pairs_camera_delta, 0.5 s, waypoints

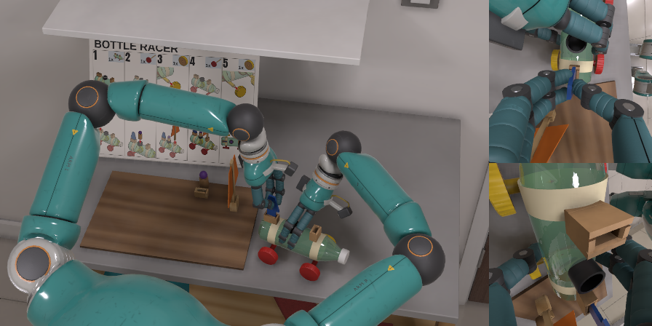R 108 157 1659, -41 80 44, -42 27 -87, 53, tips 0 -37 145, 12 33 146, -12 33 147. L 57 80 1614, 24 67 70, -44 72 -54, 0, tips 0 8 144, 12 -6 146, -12 -6 146. Camera 1362, -3 -70 -71

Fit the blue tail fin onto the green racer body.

R: position x=+0 y=+0 z=+0 grip=-15 thumb thumb_x=+0 thumb_y=+23 thumb_z=-5 index index_x=+0 index_y=-17 index_z=-4 middle middle_x=+0 middle_y=-18 middle_z=-4 | L: position x=+0 y=+3 z=+3 thumb thumb_x=+0 thumb_y=-32 thumb_z=-22 index index_x=+0 index_y=+27 index_z=-17 middle middle_x=+0 middle_y=+29 middle_z=-18
